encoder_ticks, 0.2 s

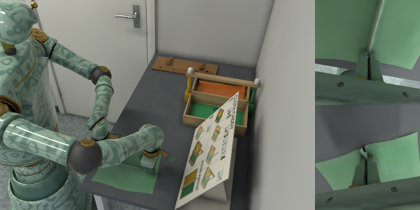R joints 100 31 -116 81 -107 75 -130, 555 -199 14, 0 0 -100, -36 -93 0, 3. L joints 74 -9 -91 85 99 -110 108, 365 -127 14, 1 -1 -100, -36 -93 0, 3. Torso joints 268. Base. Camera 527 -879 971, 6 75 -66, 100 -8 0
3181,2395,724,2969,830,2899,564,3,2890,1945,1012,3013,3171,796,3282,3,268,0,0,2048

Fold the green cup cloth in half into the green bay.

3219,2410,724,3006,829,2925,570,6,2929,1943,1023,3032,3225,772,3309,5,268,0,0,2048
